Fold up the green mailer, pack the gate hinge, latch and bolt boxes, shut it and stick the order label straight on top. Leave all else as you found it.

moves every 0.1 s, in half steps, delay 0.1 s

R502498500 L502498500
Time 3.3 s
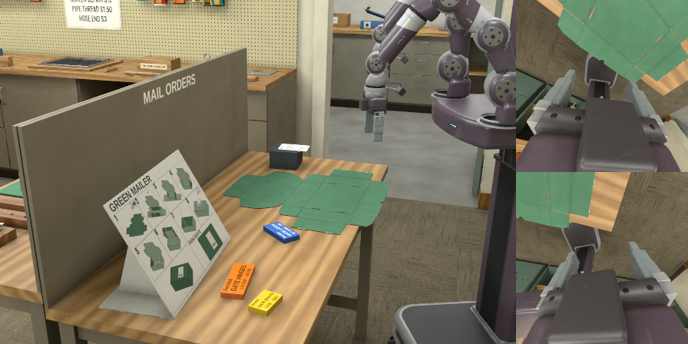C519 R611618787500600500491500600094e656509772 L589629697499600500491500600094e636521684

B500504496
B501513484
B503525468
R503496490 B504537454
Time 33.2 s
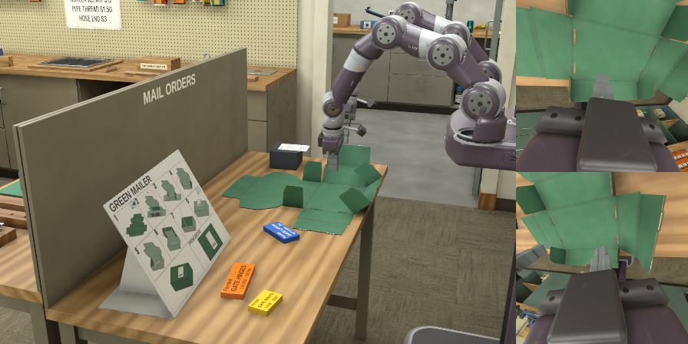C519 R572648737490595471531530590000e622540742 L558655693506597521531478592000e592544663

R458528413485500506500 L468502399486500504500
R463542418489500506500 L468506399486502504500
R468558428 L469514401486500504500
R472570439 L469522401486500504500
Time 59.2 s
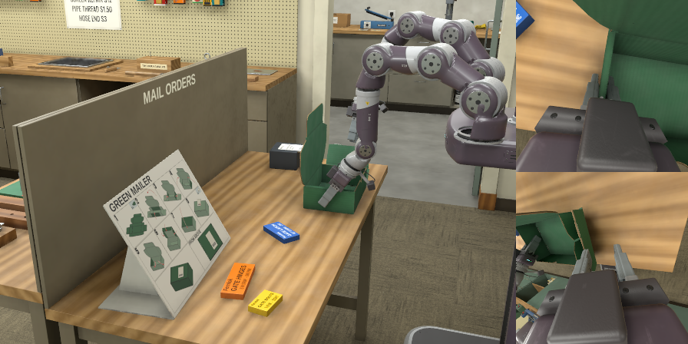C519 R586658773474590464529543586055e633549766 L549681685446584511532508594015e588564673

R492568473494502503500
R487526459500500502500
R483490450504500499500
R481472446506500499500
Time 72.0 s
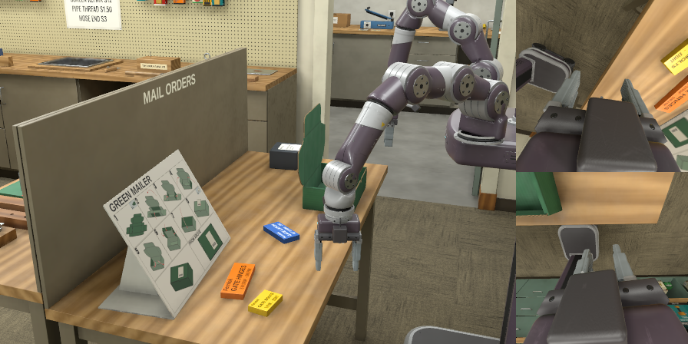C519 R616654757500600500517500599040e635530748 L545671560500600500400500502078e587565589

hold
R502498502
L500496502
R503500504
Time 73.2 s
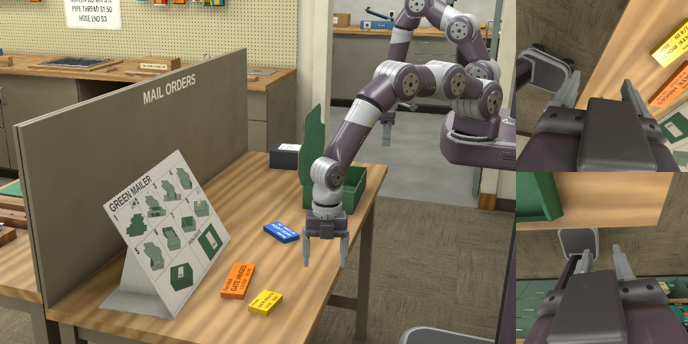C519 R612654757499600500520500598040e631530747 L535670563499600500400499505078e579565589

B546532472
B546532472
B542530474
L506494503500500500500 B534524478
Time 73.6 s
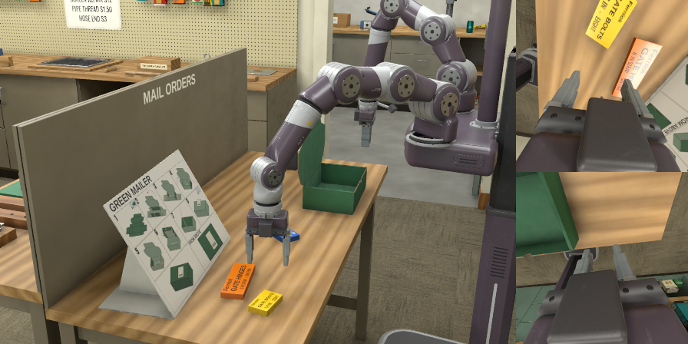C519 R594654756500600500528500596040e614530745 L500672569500600500401500514078e549565592

B525517485
B513509492
hold
hold
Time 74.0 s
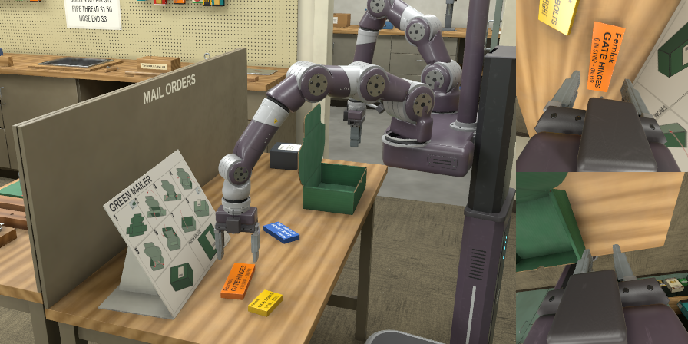C519 R587654757500600500532500595040e605530745 L486672574500600500402500518078e532564595

hold
hold
hold
hold
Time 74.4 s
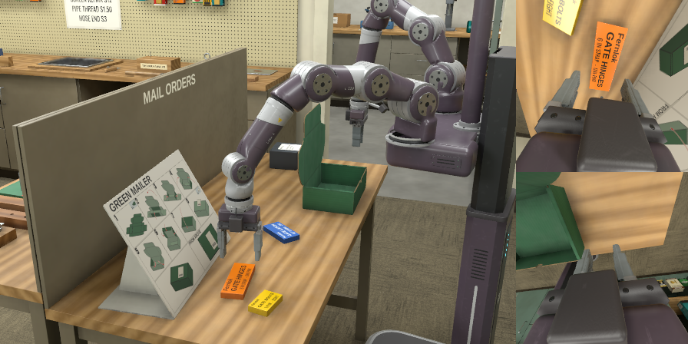C519 R588654757500600500532500595040e605530745 L487671574500600500402500518078e532565595

hold
hold
hold
L502502500
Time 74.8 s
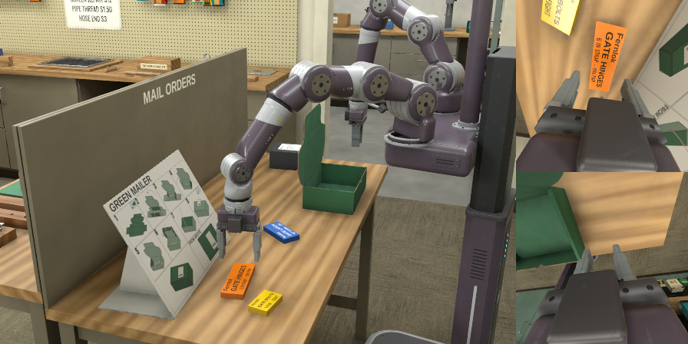C519 R588654757500600500532500595040e605530745 L487671574500600500402500518078e532565595

L497524492
L496544486500498500500
L498550488
L501548494
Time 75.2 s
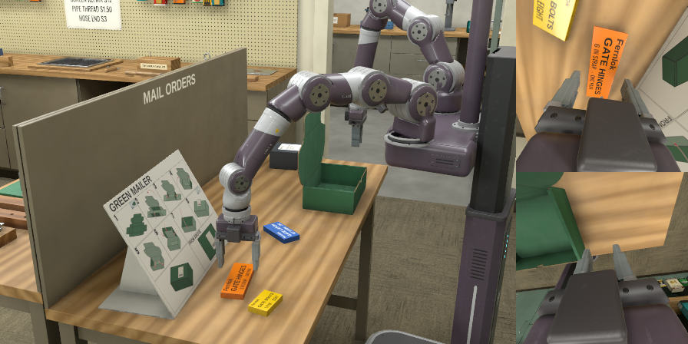C519 R588654757500600500532500595040e605530745 L486678572500600501401500517078e531571594

L502538498
L502526500
L502512502
L502502502
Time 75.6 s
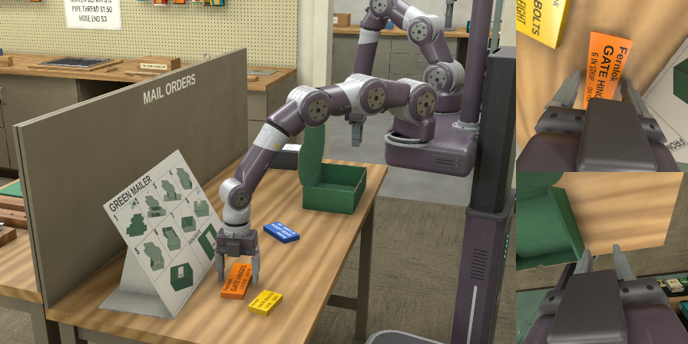C519 R588654757500600500532500595040e605530745 L486686571500600501401500517078e530579593

hold
hold
L502498500498500500497
hold
L502498502500500500497
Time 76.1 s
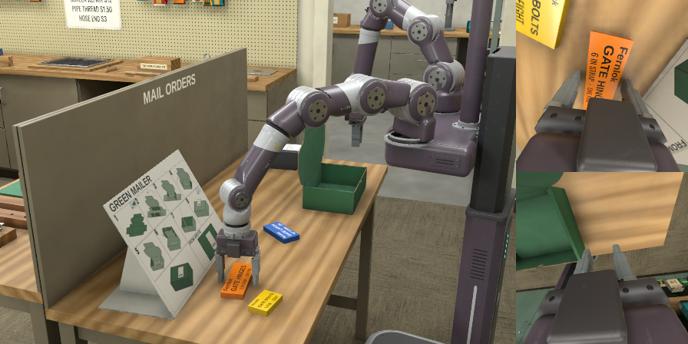C519 R588654757500600500532500595040e605530745 L486686571500600500401500517075e530580593

hold
L502496500500500500497
hold
L502498500500500500497
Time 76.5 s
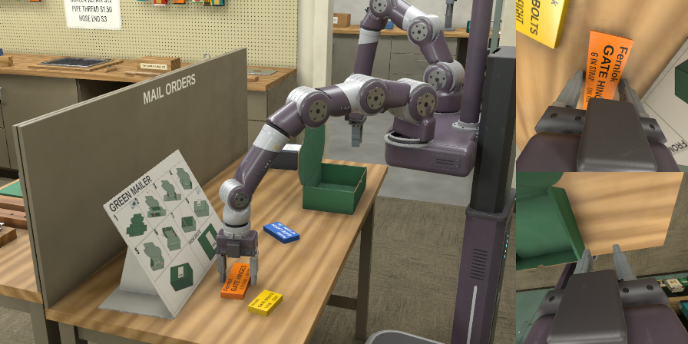C519 R588654757500600500532500595040e605530745 L486686571500600500401500517069e530580594

hold
L502496502500500502497
L502496502
L502498500500500500497
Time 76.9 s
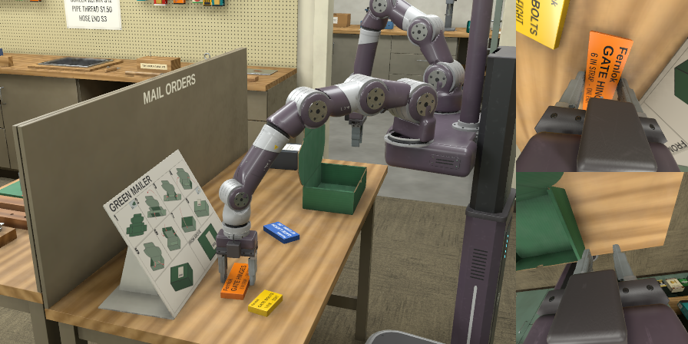C519 R588654757500600500532500595040e605530745 L486686571500600500401500517063e530580593

hold
L502498500500500500497
hold
L502496502500500500497
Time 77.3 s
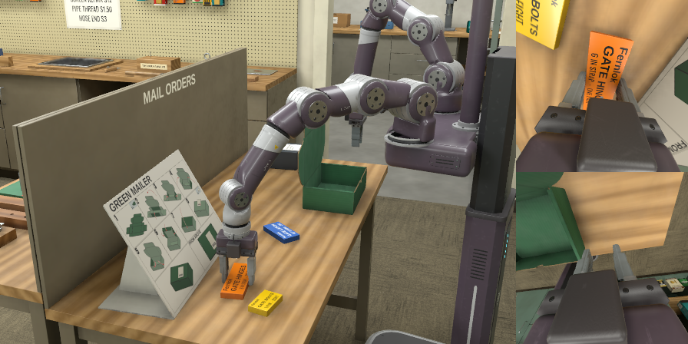C519 R588654757500600500532500595040e605530745 L486687571500600500401500517057e530580593

hold
L502496502500500500497
hold
hold
L502498500
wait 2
L502494500
L502474502
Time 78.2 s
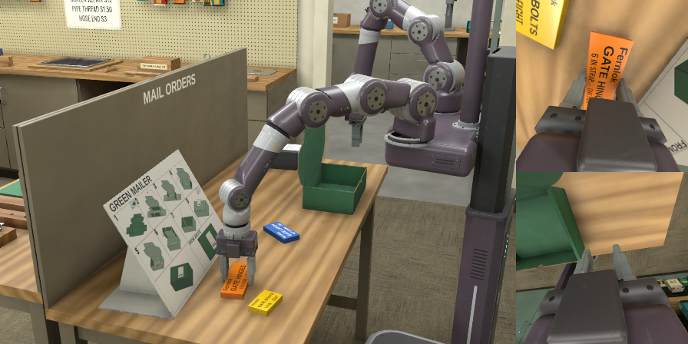C519 R588654757500600500532500595040e605530745 L486687571500600500401500517056e530580593

L507452507500502500500
L529454538500514500500
L552466574500526500500
L560474589500530500500
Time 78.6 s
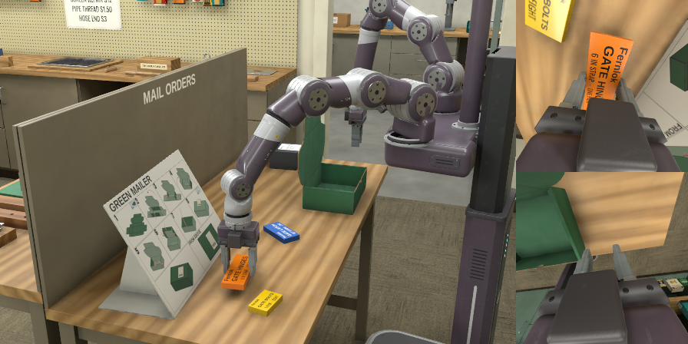C519 R587654757500600500532500595040e605530745 L488680575500600500402500521056e531571595

L562476591500532500500
L562478589500532500500
L562478587502532500500
L562478589502532498500
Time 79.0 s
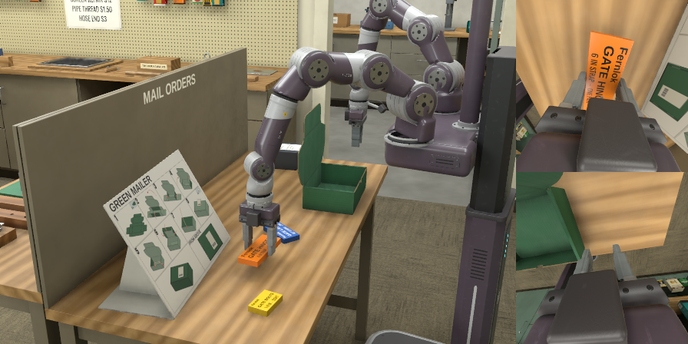C519 R588654757500600500532500595040e605530745 L501676594499600499410500544056e532556605

L562478589502532498500
L562478589502532500500
L562478589500534500500
L562478589500532498500
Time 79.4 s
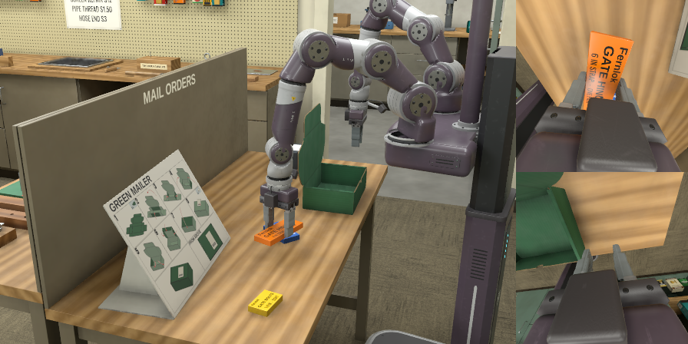C519 R588654757500600500532500595040e605530745 L514671614499600500423500564056e535547618

L562480589502532498500
L562480587502532500500
L564480584500534500500
L564482584500534498500
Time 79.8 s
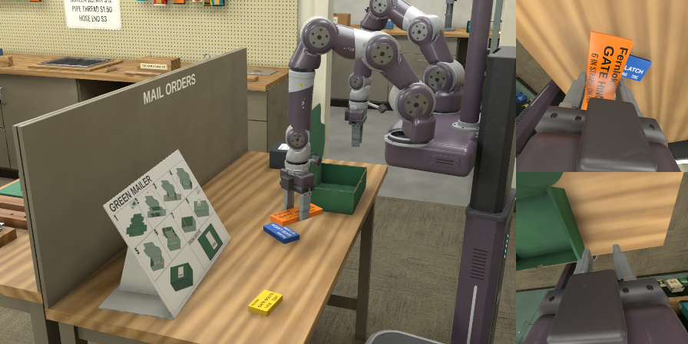C519 R588654757500600500532500595040e605530745 L527667634499600500442500581056e539541633

Re498500500 L564482586500532498500e550486576
Re496500501 L564482584500532500500e564488572
L564482584500534500500e562488572
L564480584500534500500e560486573
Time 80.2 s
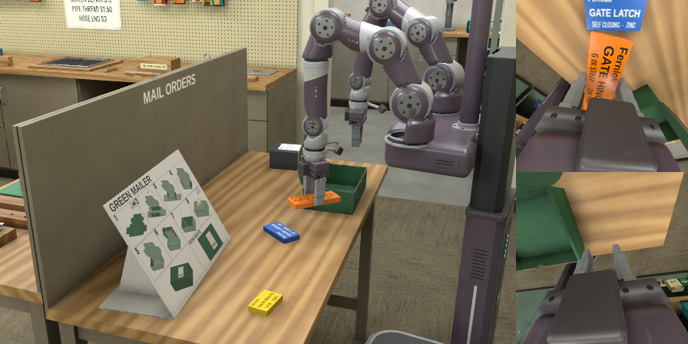C519 R588654757500600500532500595040e604530745 L541664653500600500464500593056e549537650

L562482585500534500500e564488568
Re496500503 L556484585500534500500e572492555
L555484592500534498500e573496551
L545486597500532500500e565500548
